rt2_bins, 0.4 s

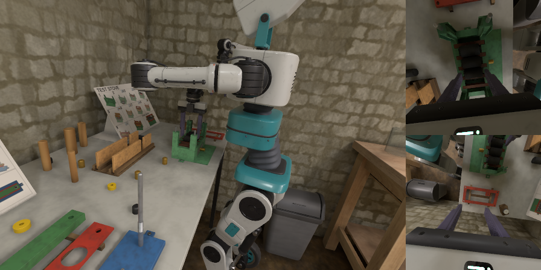R 320 -265 272, 0 0 -100, 98 21 0, 68. L 333 17 95, 0 0 -100, -98 -21 0, 68. Base. Camera -88 821 430, 38 -86 -34, -90 -43 10

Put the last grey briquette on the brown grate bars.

0 128 128 128 128 128 128 119 154 132 149 128 128 128 113 128 128 128
